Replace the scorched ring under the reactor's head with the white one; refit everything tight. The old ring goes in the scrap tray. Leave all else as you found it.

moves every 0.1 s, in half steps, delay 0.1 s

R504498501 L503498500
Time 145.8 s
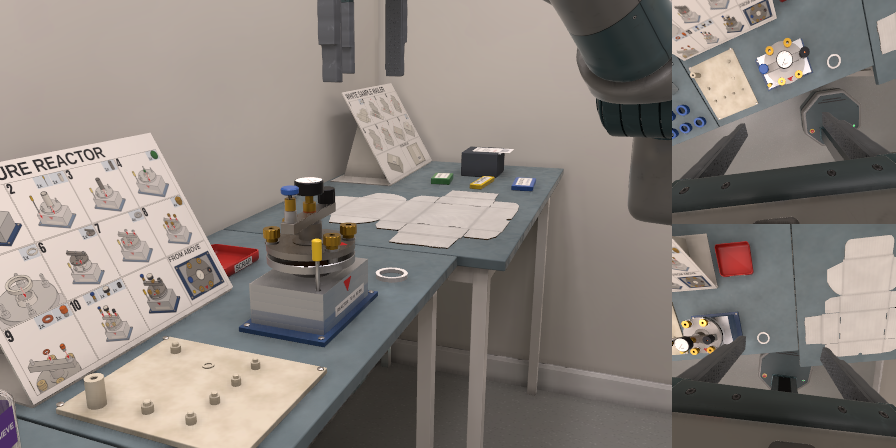C516 R517516564500600500562500578128e593464599 L510514471500600500562500578128e534461391

B503504505
B509514516
B518528531
B525539544
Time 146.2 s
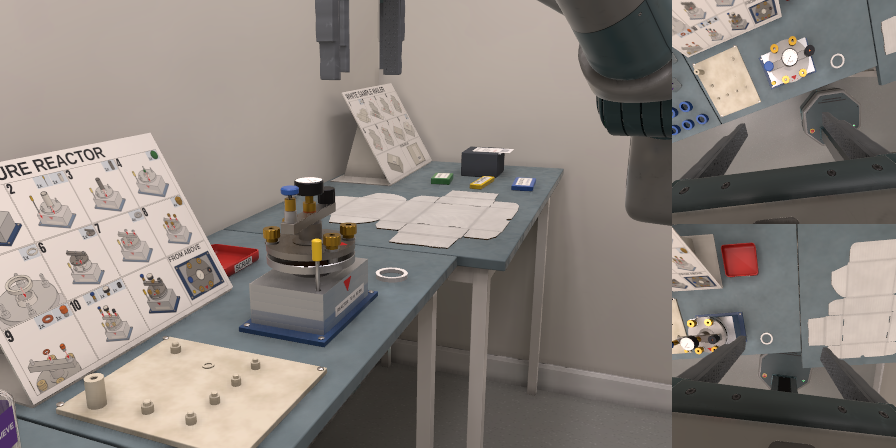C516 R512515560499600500560501580128e588464597 L508513466500600500560501580128e534461388

B528546551
B528547552
B526542547
B520532537
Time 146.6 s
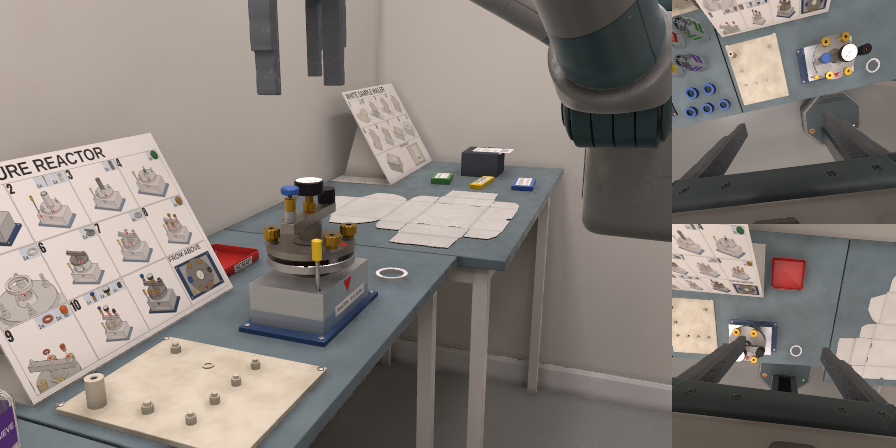C516 R483517532501600500549500587128e554464579 L491515440501600500549500587128e530461365

L515490510 B512519522
hold
hold
hold
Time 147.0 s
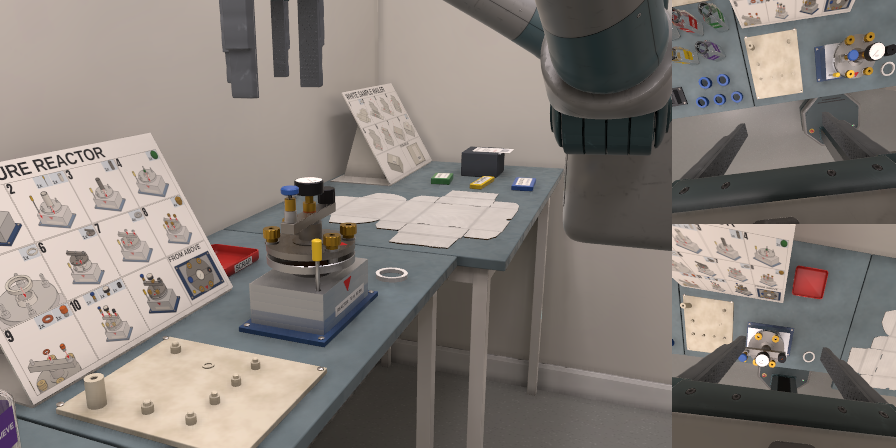C516 R471516517500600501542499591128e538464569 L486514425500600500542499591128e529460353

hold
hold
hold
hold
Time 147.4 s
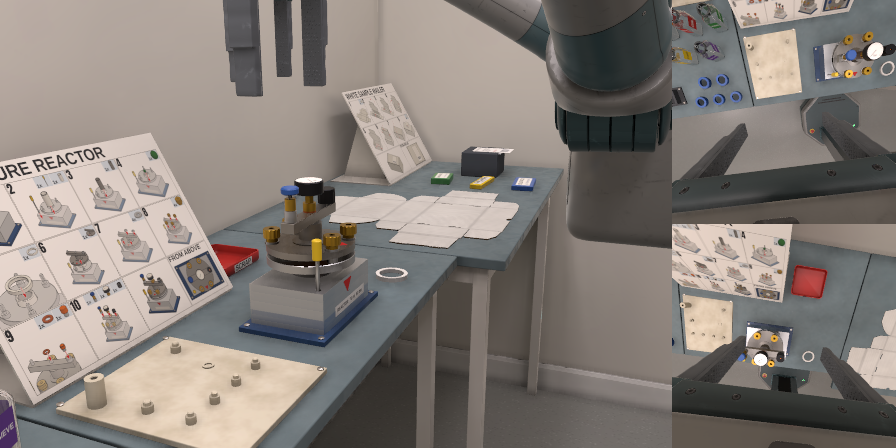C516 R471516517500600500542500591128e538464569 L486514425500600500542500591128e529461353

hold
hold
hold
hold
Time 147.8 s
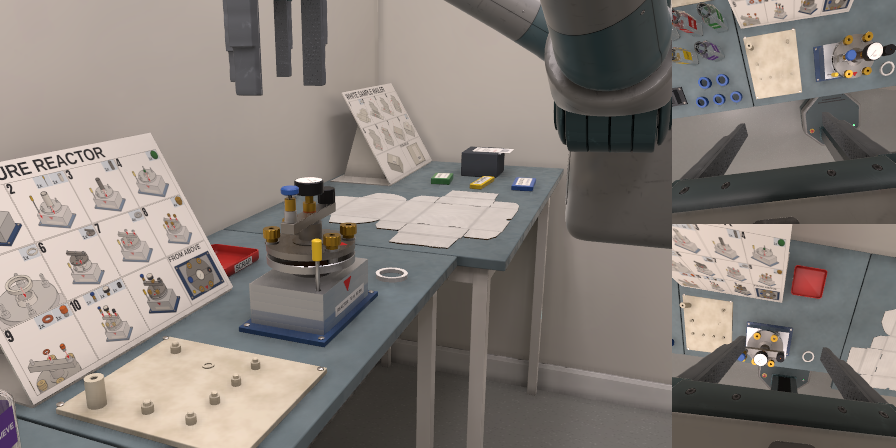C516 R472516517500600500542500591128e538464569 L486514425500600500542500591128e529461353

hold
hold
L504496501
L504496498
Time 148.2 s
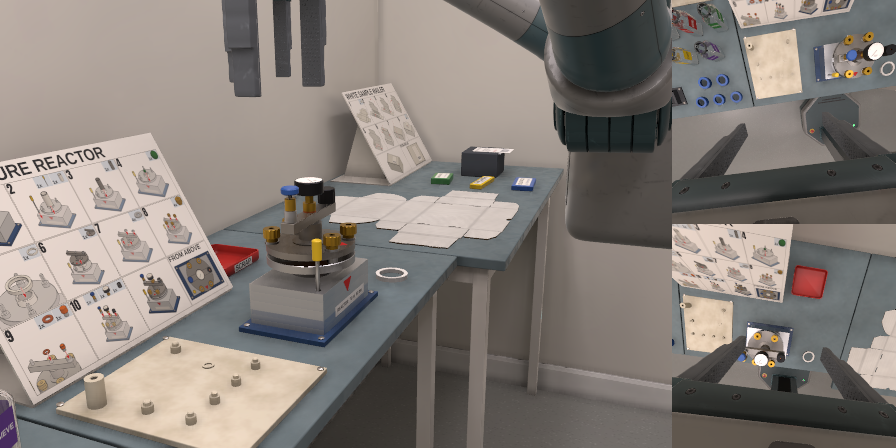C516 R471516517500600500542500591128e538464569 L486514425500600500542500591128e529461353

L505498493
L504500491502498501500e506506492
L505500486e510506490
L504500483502496501500e513506489
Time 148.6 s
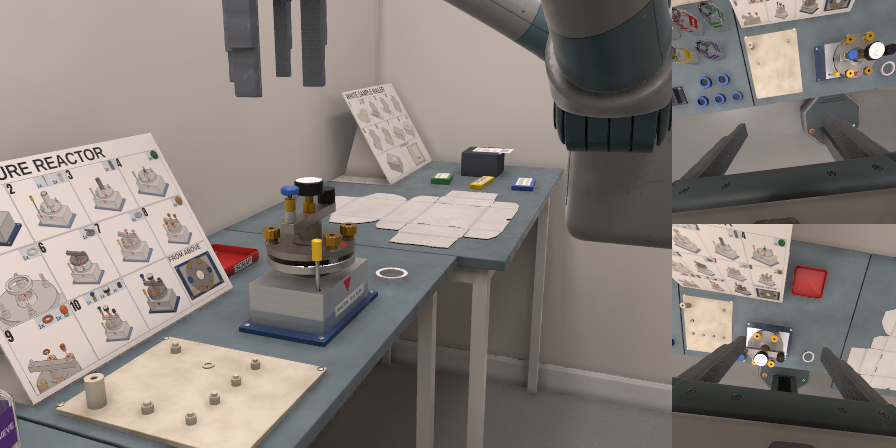C516 R471516517500600500542500591128e538464569 L486514424500600501542499591128e530462352

L506500482502496501500e512510487
L505500479503496500500e513512485
L506500477503496500500e514516480
L507502473504496501500e517518480
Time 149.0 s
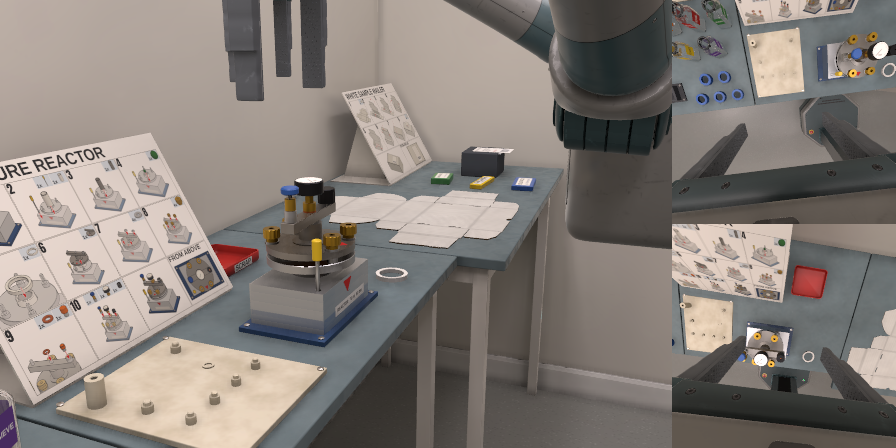C516 R471516517500600500542500591128e538464569 L487514420500600502540498592128e532463350

L507504473504496501500e518520478
L508506471504496501500e519522477
L508508471504496501500e519524477
L509510470506496499500e517528476
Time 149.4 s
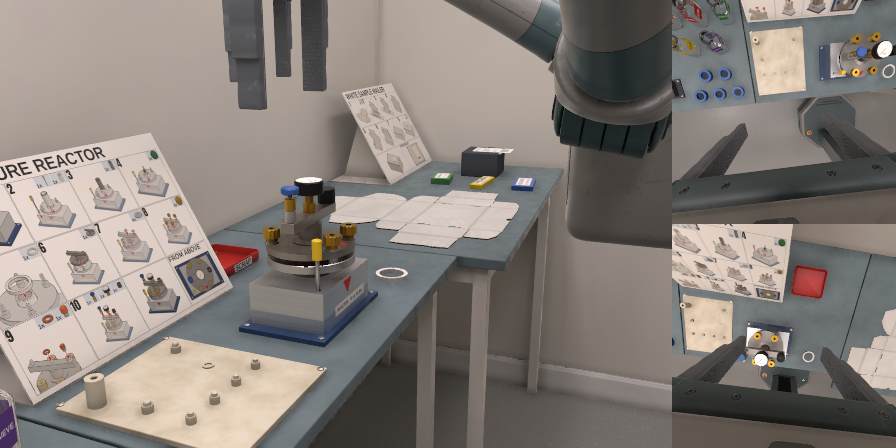C516 R471516517500600500542500591128e538464569 L488515416500600505537495593128e536467346

L509510470506498499500e517532476
L511512471506498499500e517534476
L510514473506498499500e517536476
L511516474507498497500e516538474
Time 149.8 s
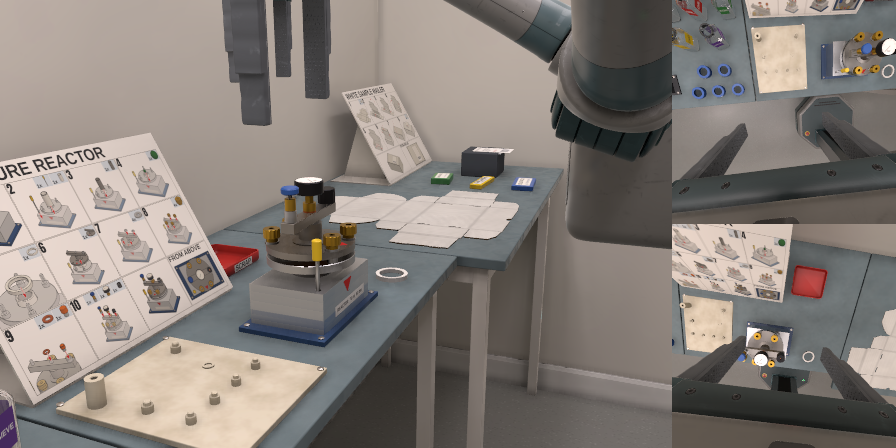C516 R471516517500600500542500591128e538464569 L488517411500600509536492593128e539473341

L510520475508500499500e513544475
L511522478508500499500e512546477
L510524480508502499500e511546478
L510524483508502499500
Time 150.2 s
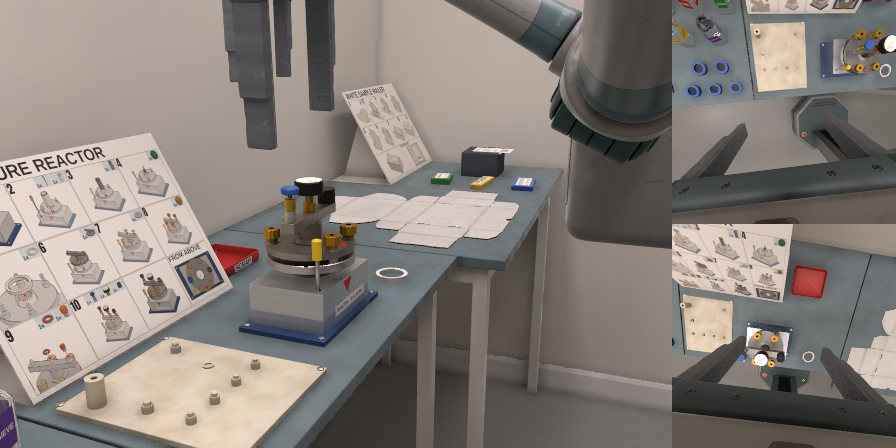C516 R471516517500600500542500591128e538464569 L490521406501599514535486593128e542480336

L509524487508504499500
L509526491510504497500
L508528496510506497500e495552487
L507528500508506496500e488554489
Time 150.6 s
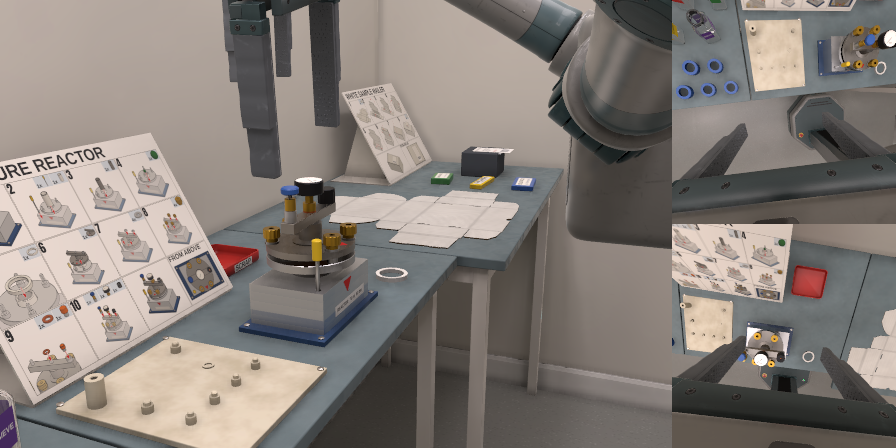C516 R471516517500600500542500591128e538464569 L491526404503598520537480591128e544489333

L506528502507508497500e483554493
L505528506507510497500e482552494
L505528511508512499500e480552498
L504526515508512499500e476552500
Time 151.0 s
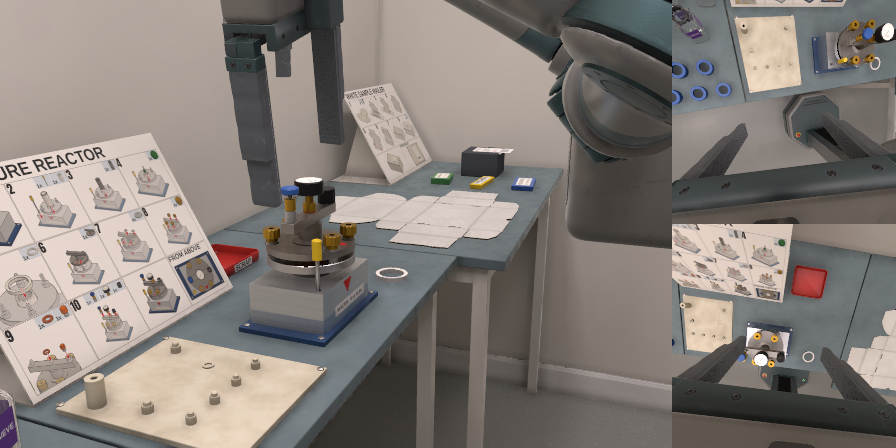C516 R471516517500600500542500591128e538464569 L491531404505597525541475588128e543497331

L502524518506514499500e469552502
L501522523504514501500e467546506
L500520524504516501500e465544507
L500518527504516501500e463538510
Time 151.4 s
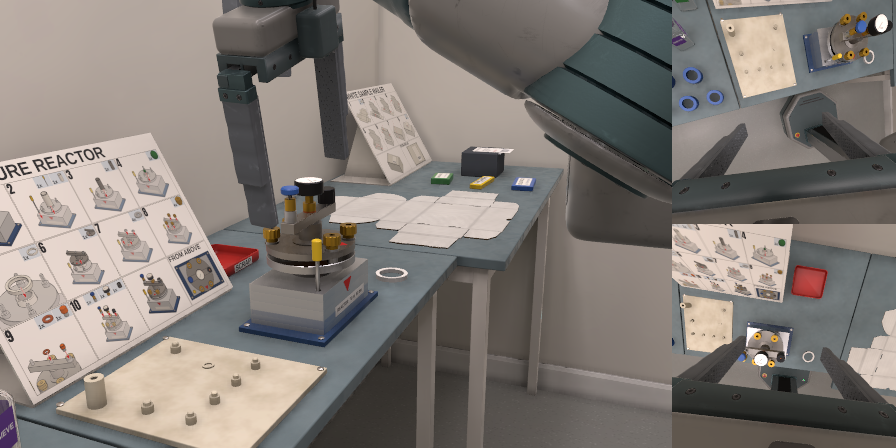C516 R471516517500600500542500591128e538464569 L491536407508596528548472583128e538506331

L499514529503518500500e459534512
L499512529502518501500e457526516
L498510530500518503500e458520517
L498508530500518503500e458516517
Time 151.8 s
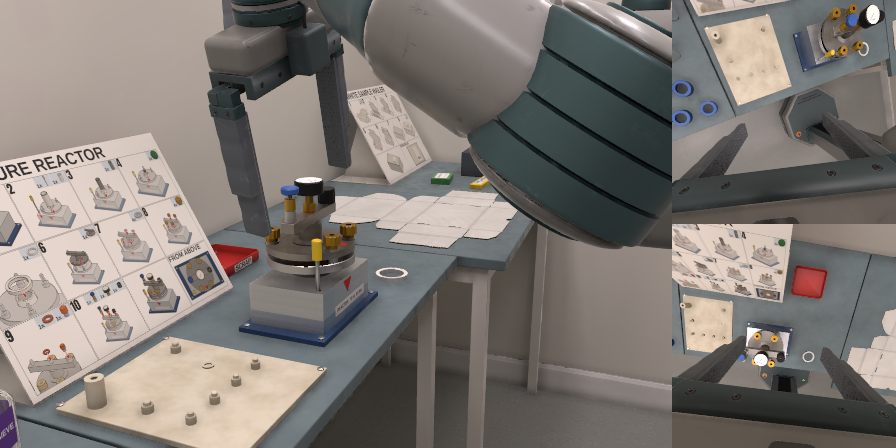C516 R471516517500600500542500591128e538464569 L491539412511595529556470577128e532512333

L498506530499518504500e460512518
L499504529498520503500e458510521
L499500529497520505500e458506524
L497498528497518505500e458500524
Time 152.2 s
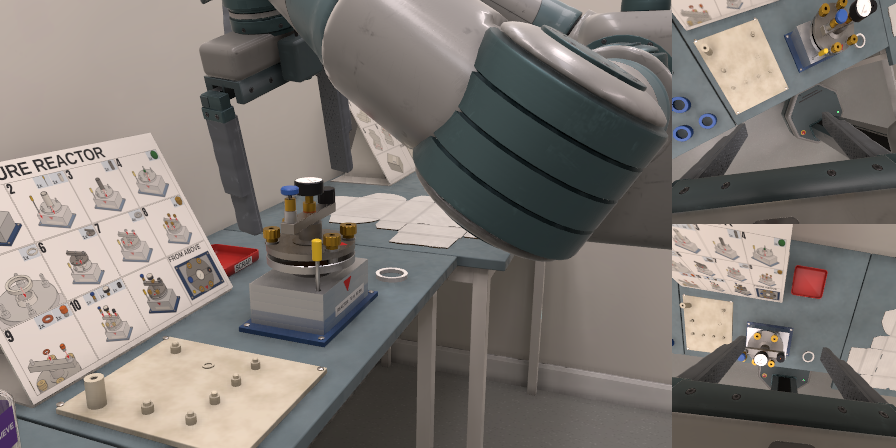C516 R471516517500600500542500591128e538464569 L490540417512596527565472570128e526514336

Re496500495 L499496526495516507500e465492522
L498494523494516505500e469490522
L498492523493516507500e468482524
L498488523491518509500e465478524
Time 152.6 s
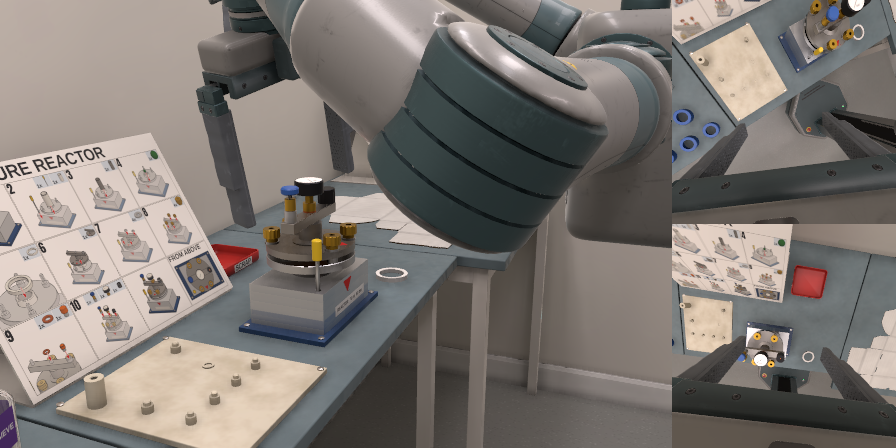C516 R471516517500600500542500591128e538464569 L489540420512596524571475565128e520514339

L496486522490518507500e468470524
L497486518490516507500
L498488513491514506500
L500488510491512506500e481476516
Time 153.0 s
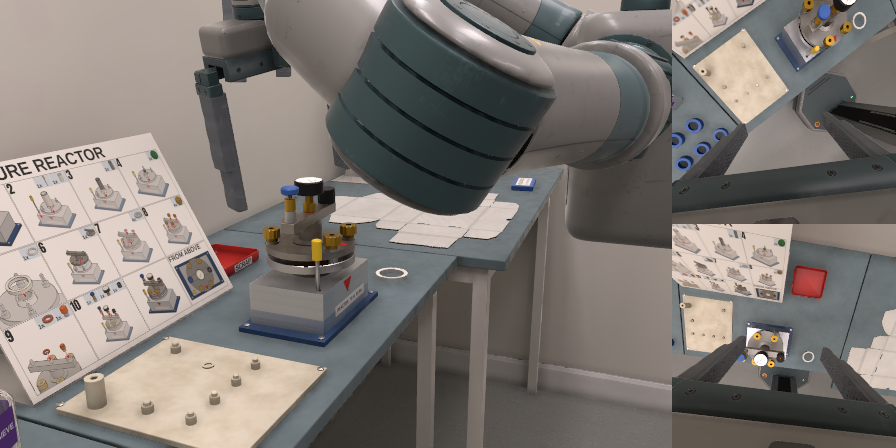C516 R471516517500600500542500591128e538464569 L488538424510598517579482558128e514510343

L500488510493510507500e484476516
L500486507491510509500e488472513
L500486507493508507500e490470515
L499486504491508506500
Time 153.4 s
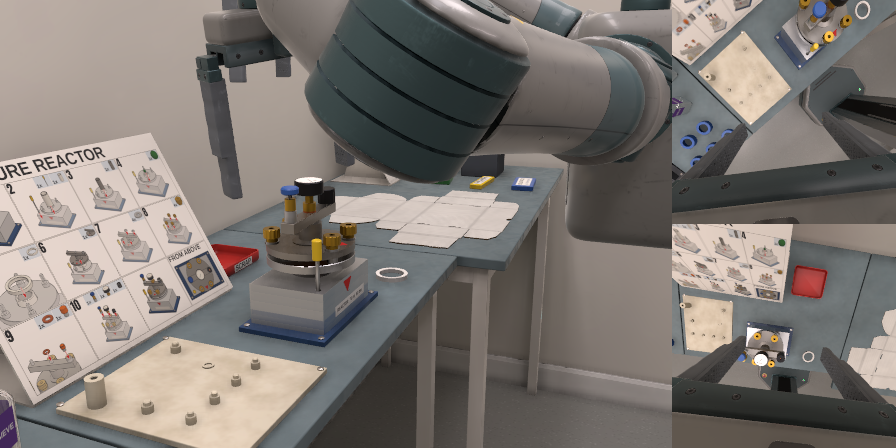C516 R471516517500600500542500591128e538464569 L487537425507599511584488554128e511506346

L498486503491506506500
L499486502491506506500e492474511
L499486502494506505500e496476509
L502488501494506505500e497478508
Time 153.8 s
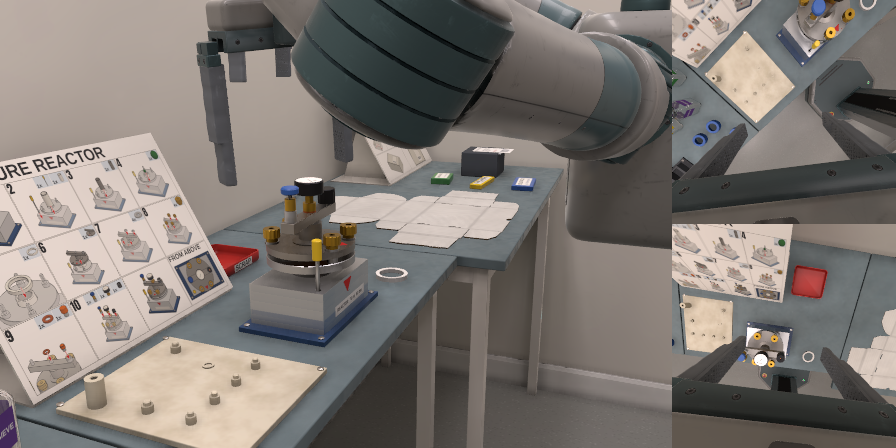C516 R471516517500600500542500591128e538464569 L487535426504600506586494551128e510501348

L503488500494504505500e497480508
L503490500495504504500e497482508
L500490500495502504500e497488505
L500492500496502502500e498486506
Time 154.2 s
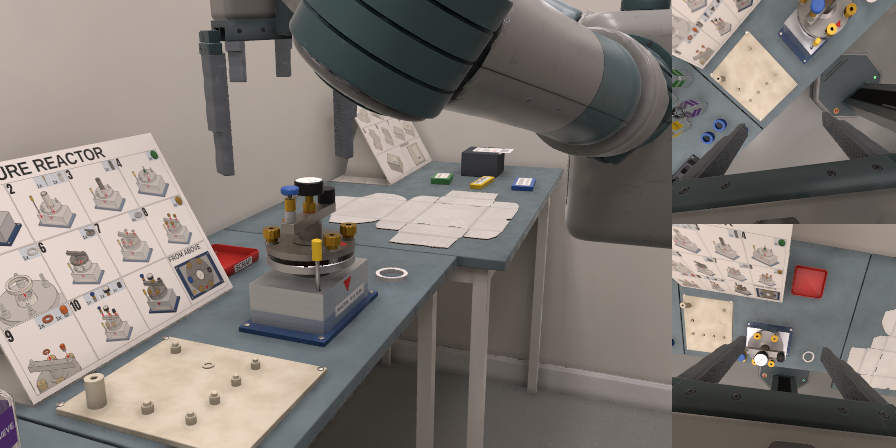C516 R471516517500600500542500591128e538464569 L486533426501600502587498549128e509497349

L502492501496502502500
L503494500
hold
L503496500499500502500
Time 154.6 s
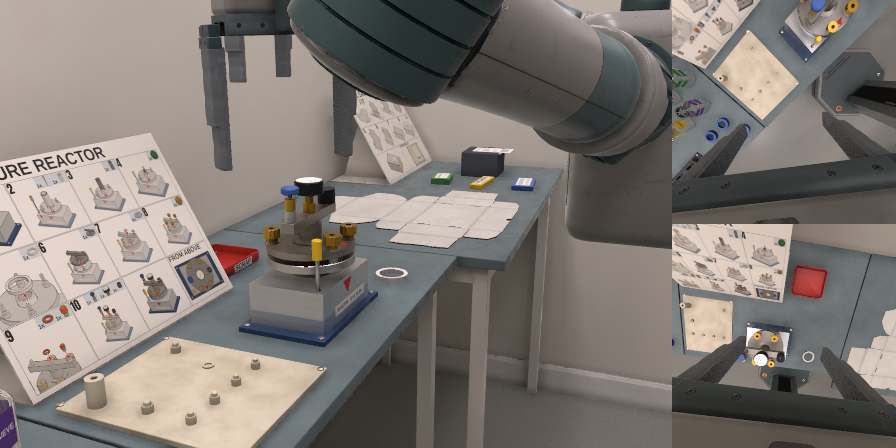C516 R471516517500600500542500591128e538464569 L486532425500600500588499548128e509495350

hold
hold
L503498502
hold
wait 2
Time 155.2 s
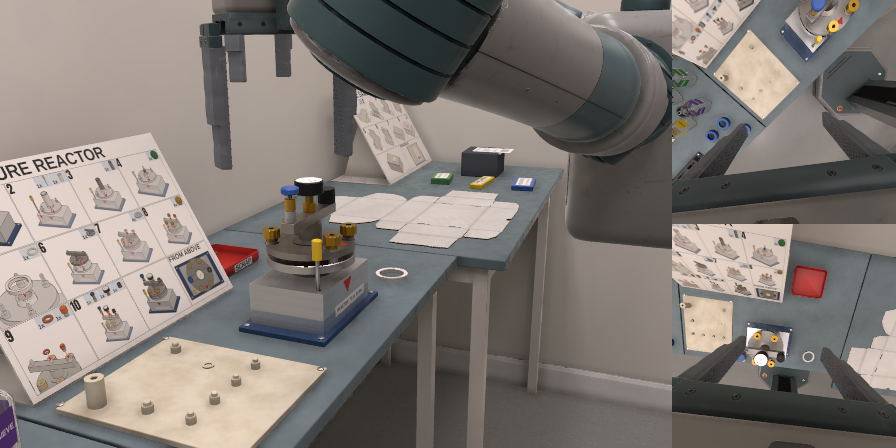C516 R471516517500600500542500591128e538464569 L486532425500600500588500548128e509495350

hold
L506496502
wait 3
R518498533 L511504530500510500460
R534498566 L516514560500518500460
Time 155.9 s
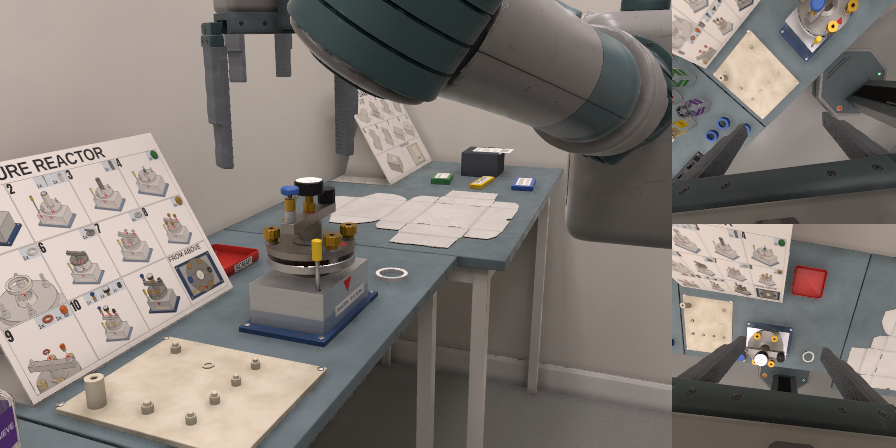C516 R471516517500600500542500591128e538464569 L486532426500600500588500548128e509495350

R552498606 L523524598500526500460
R562498630 L527528623500528500460e440446580
R566498641 L529532634500528500460e434442595
R569498641 L531534635500528500460e432444609
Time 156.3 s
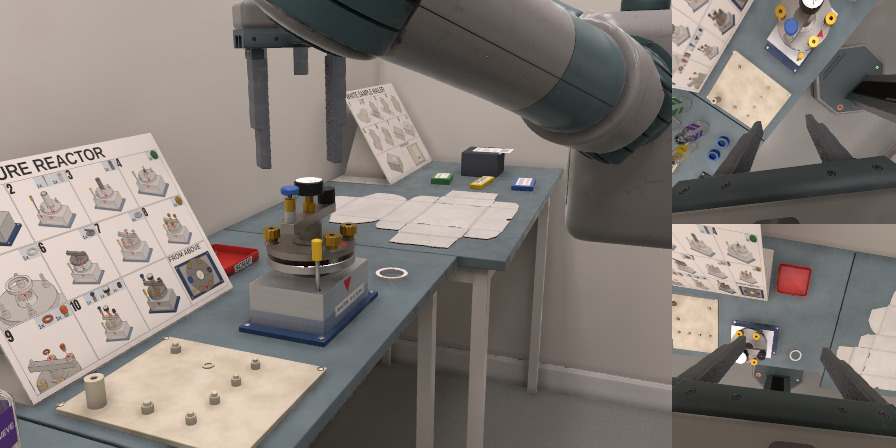C516 R479516535500600500542500591128e545463584 L490536442500600500594500534058e502489358

R567498634 L531536635503528500483e434452620
R562498623 L532536634503528500500e435460625
R551498601 L528532629503526500500e441468627
R540498575 L527530617502526501500e449476623
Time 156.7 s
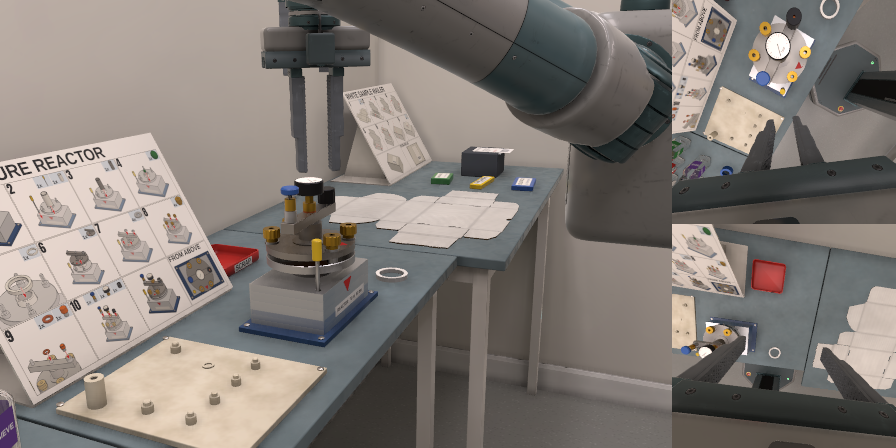C516 R490516557500600500542500591128e557465603 L494543465500600499598500518031e491479378

R525498545 L521524594502528501500e461488600
L516518570503526500500e472496576
L511508540503518500500
hold
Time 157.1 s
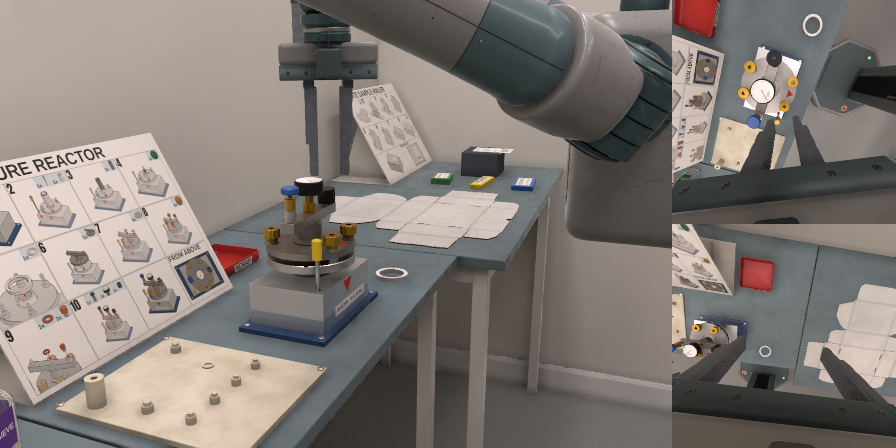C516 R493516565500600500542500591128e563466610 L497547481500600499600500503031e483476396

hold
L502498501
hold
hold
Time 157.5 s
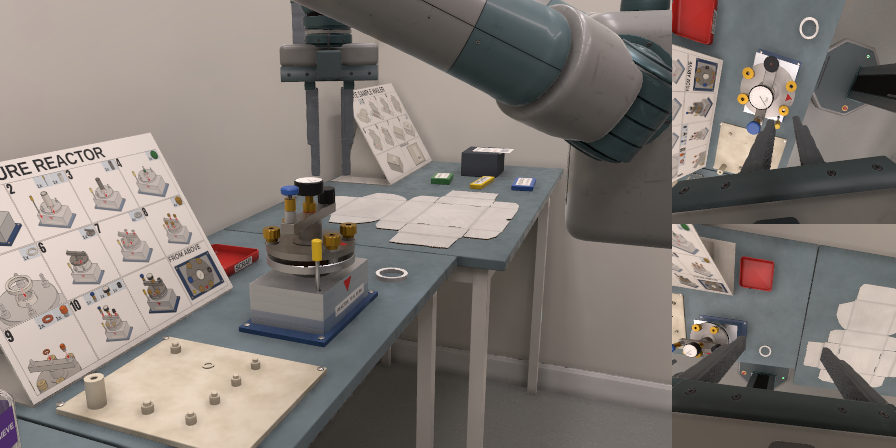C516 R493516565500600500542500591128e563466610 L498547482500600500600500501031e482475399

hold
R504498501
R506496499 L501498498
hold
hold
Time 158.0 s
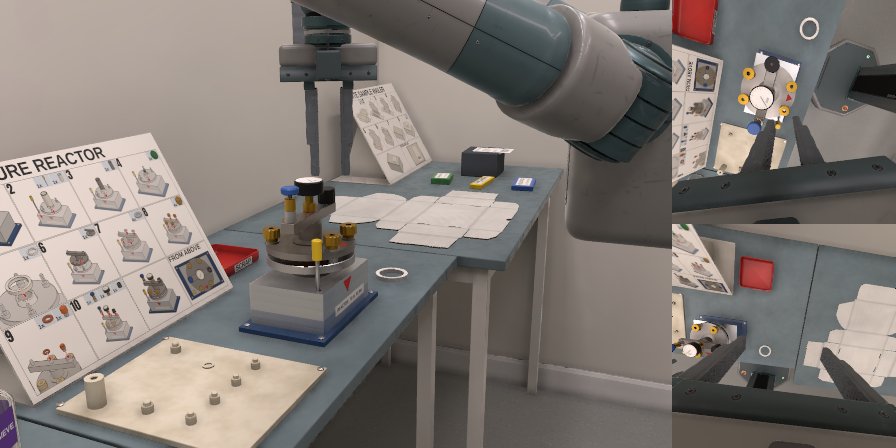C516 R494516565500600500542500591128e564466610 L497547482500600500600500501031e482476399

hold
L503522500502506501500
L504548498503512502500
L502574497503516502500
L501584498503514502500e480548500
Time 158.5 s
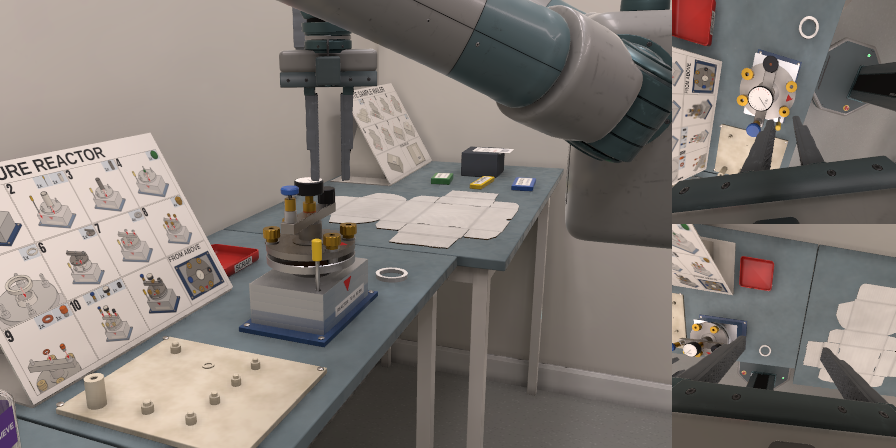C516 R494516565500600500542500591128e564466610 L497550482500600501600500498031e481478398

L503576500503510502500e483540503
L503562500
L504546501
R504498501 L504538501502502501500
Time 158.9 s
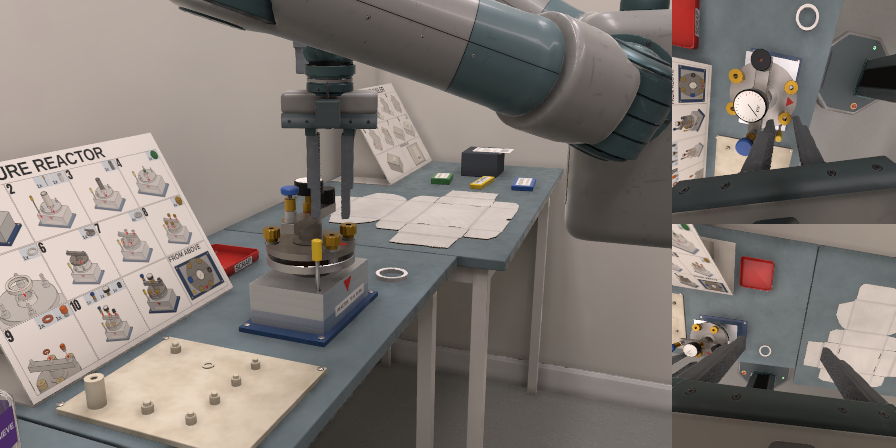C516 R494516565500600500542500591128e564466610 L497564481499600503600502491031e479485398

L503534500
L503532500
L502528501
L502522501
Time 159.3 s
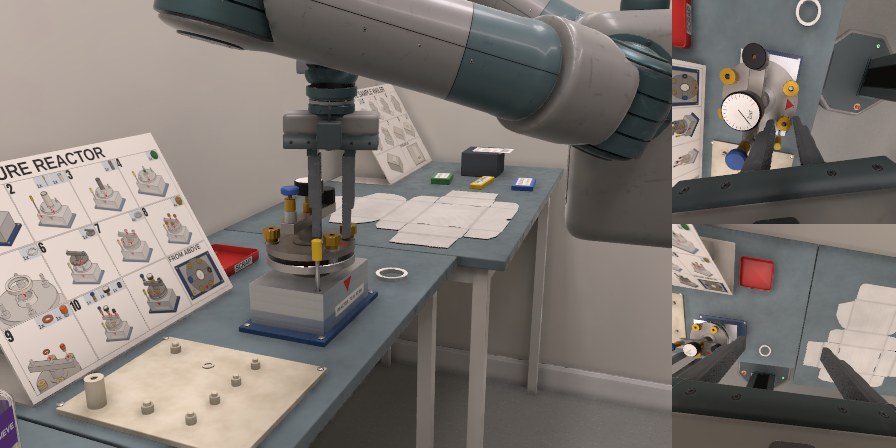C516 R494516565500600500542500591128e564466610 L498570481498600503600502490031e477489399

L502514501
L503506500
hold
hold
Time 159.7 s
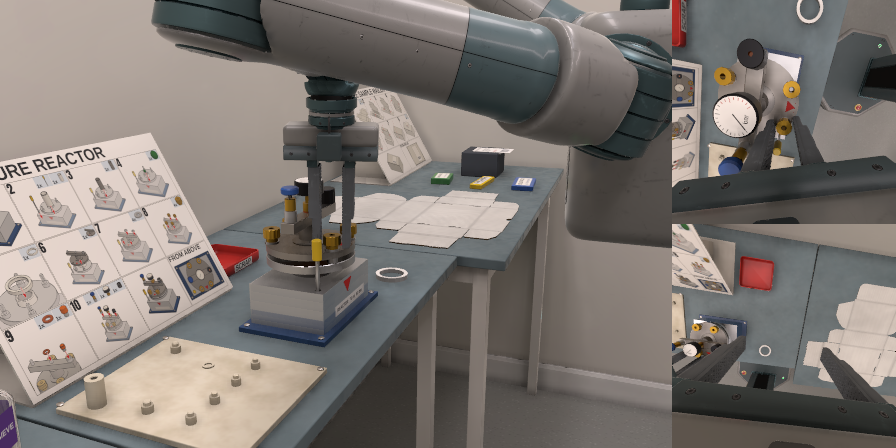C516 R494516565500600500542500591128e564466610 L497574482498600503600502490031e476491399

L503498500500500500469
hold
hold
hold
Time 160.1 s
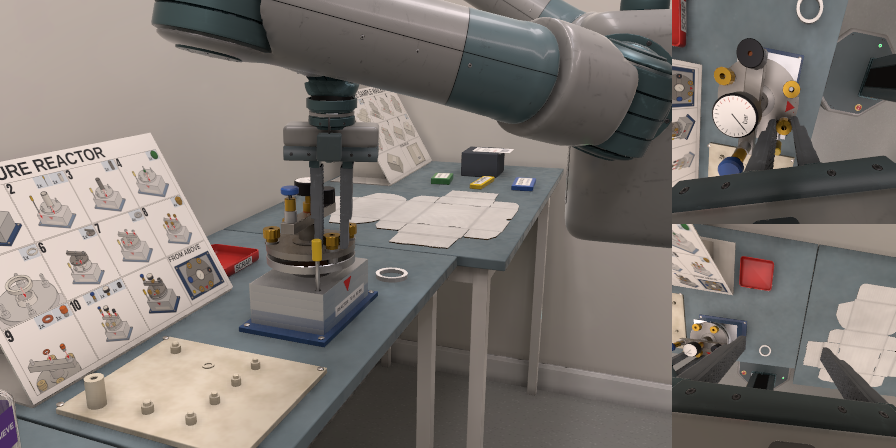C516 R494516565500600500542500591128e564466610 L497574482498600503600502490024e476491399

L503498500500492500500
L503498500500452500500e501490506
L503498500501406498500
L503498500502372497500e504484505
L503498500503360495500
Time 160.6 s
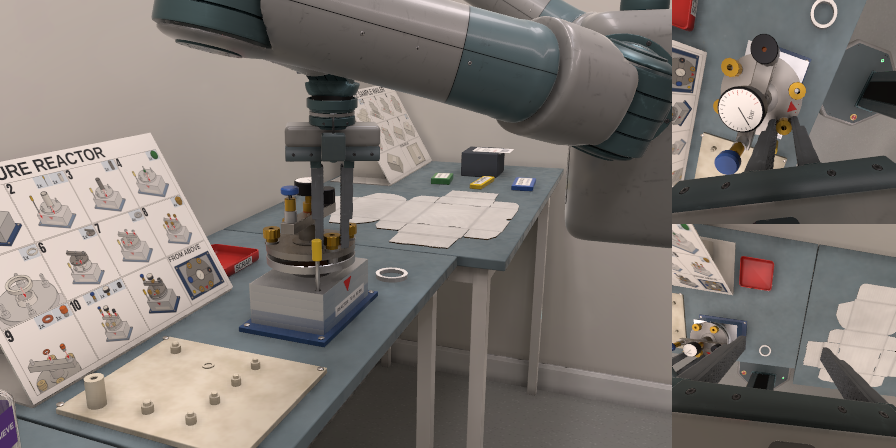C516 R494516565500600500542500591128e564466610 L497574482498600503599502513024e477490400

L503498500503356495500e505484503
L503498500503356495500
L503498500503356495500e503486502
L503498500503356495500
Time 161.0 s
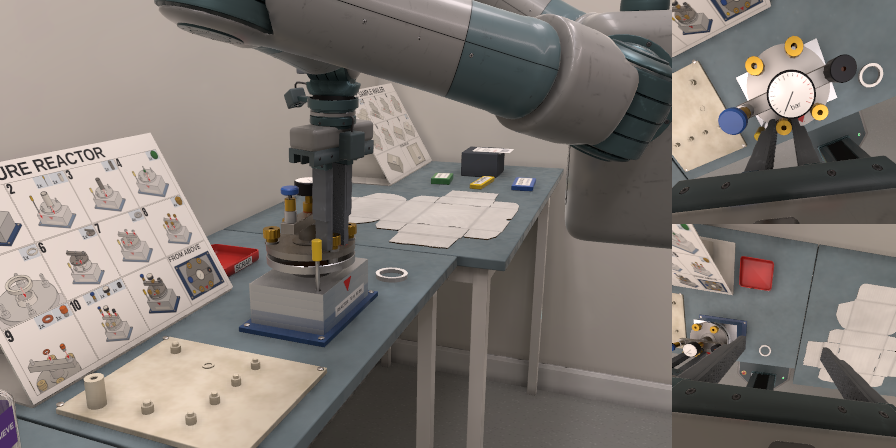C516 R494516565500600500542500591128e564466610 L498574482497600502557500582024e477487400

L503498500506354495500e505488496
L503498500506354495500
L503498500505354496500e505486496
L503498500505356496500
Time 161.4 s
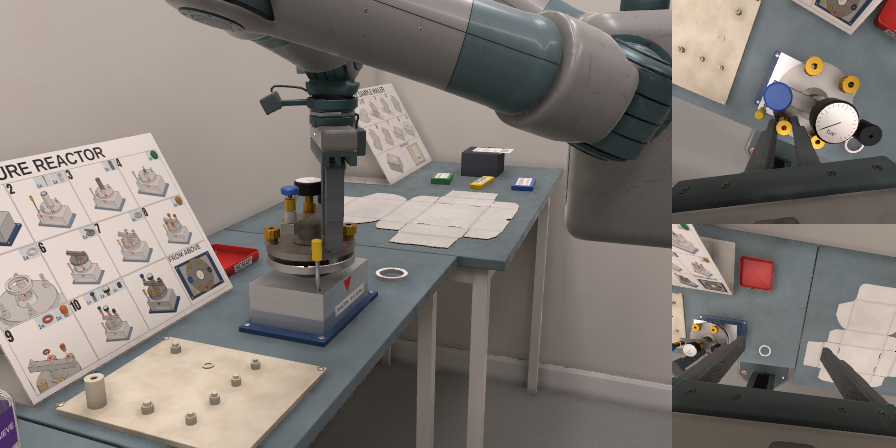C516 R494516565500600500542500591128e564466610 L498574482498600502475498597024e478484401

L503498500504356498500e504484501
R503498500 L503498500504356498500
L503498500504354498500e504484501
L503498500504354498500e506482499
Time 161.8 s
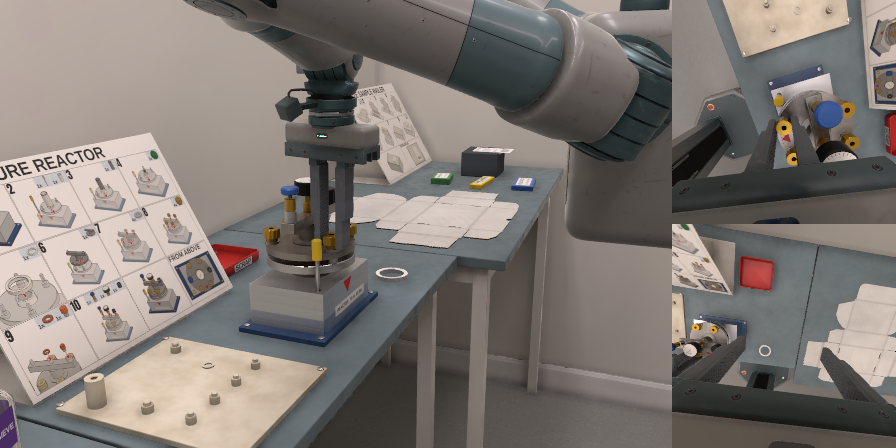C516 R494516565500600500542500591128e564466610 L498574482498600502410498544024e479482402

L503498500504354498500
L503498500505356496500e508480503
L503498500503356495500
L503498500503356495500
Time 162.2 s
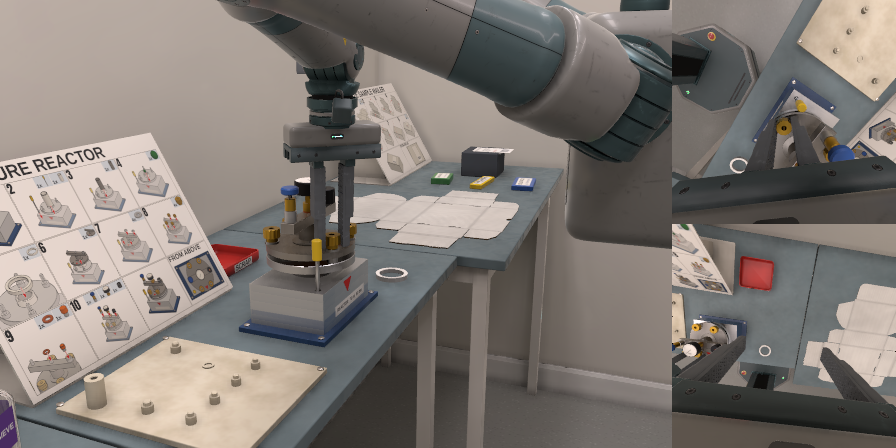C516 R494516565500600500542500591128e564466610 L497574482498600503408499461024e480478402

L503498500503354495500e507482505
L503498500503354495500
L503496500505356496500e509478504
L503496500505356496500
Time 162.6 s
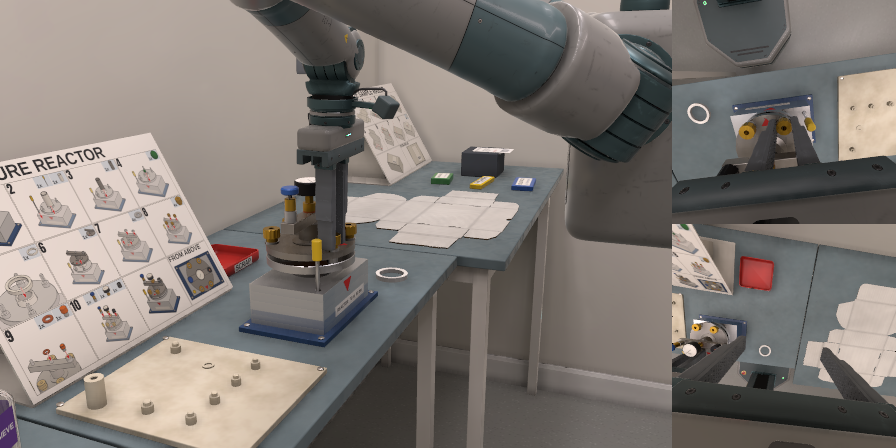C516 R494516565500600500542500591128e564466610 L497574482498600502469501405024e481474404

L503496500505356496500e509480501
L503496500505362496500
L503496500505402496500
L503496500504448498500
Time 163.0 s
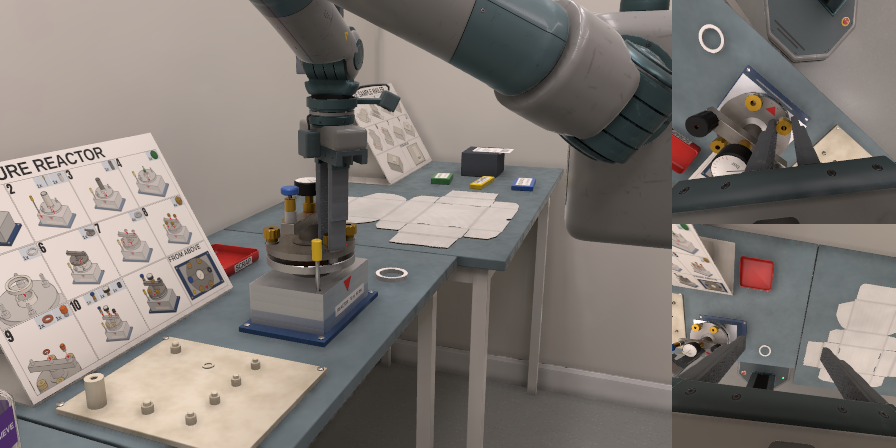C516 R494516565500600500542500591128e564466610 L497574482498600501542502409024e483471405

hold
hold
hold
hold
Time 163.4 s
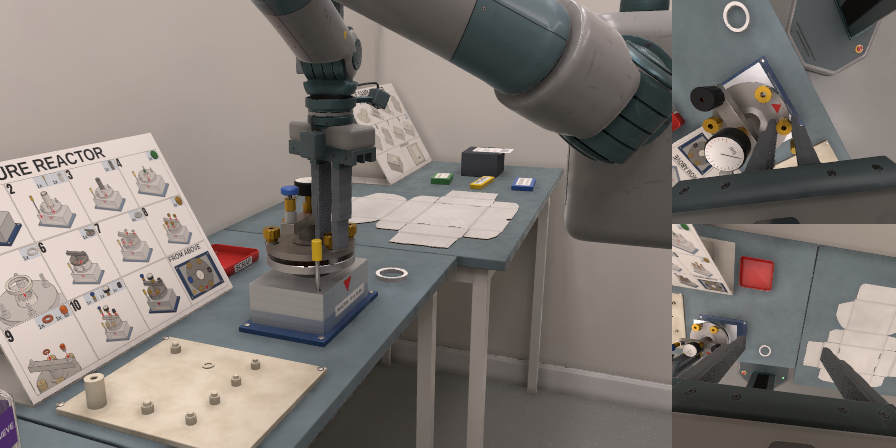C516 R494516565500600500542500591128e564466610 L497573482499600502569502427024e483470405

L504498501500548503510e477554484
L504498501499596504505e463596473
L503498500499630504500
L500500497499640504500
